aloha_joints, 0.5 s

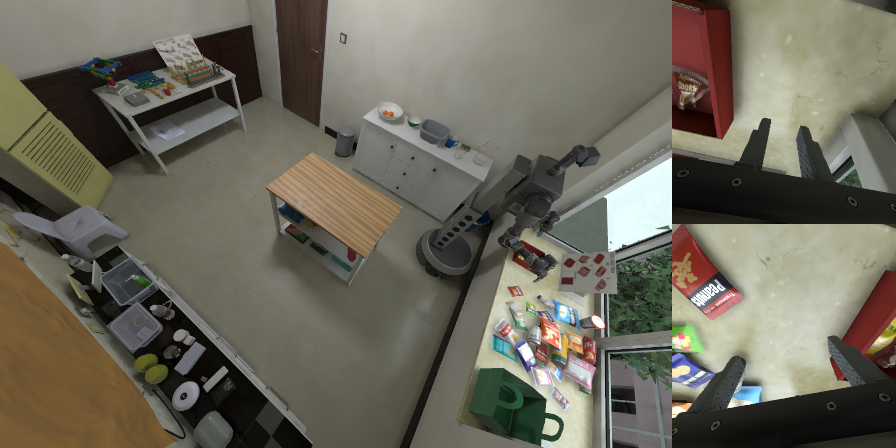R joints 10 -11 24 99 -76 -94 26, 478 -222 740, 27 8 -96, -43 90 -5, 100. L joints 1 2 -15 106 39 -89 -24, 463 236 737, 30 -2 -95, -1 100 -3, 32. Torso joints 771. Base. Camera -523 -1715 2180, -24 50 -83, 80 59 12
[0.022, 0.041, -0.254, 1.853, 0.688, -1.554, -0.418, 0.29, 0.178, -0.186, 0.421, 1.720, -1.324, -1.632, 0.446, 0.91, 0.771, 0.000, 0.000, 0.000]

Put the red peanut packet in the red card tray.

[0.022, 0.041, -0.256, 1.851, 0.689, -1.553, -0.416, 0.29, 0.192, -0.093, 0.695, 1.672, -1.183, -1.703, -0.363, 0.91, 0.772, 0.000, 0.000, 0.000]
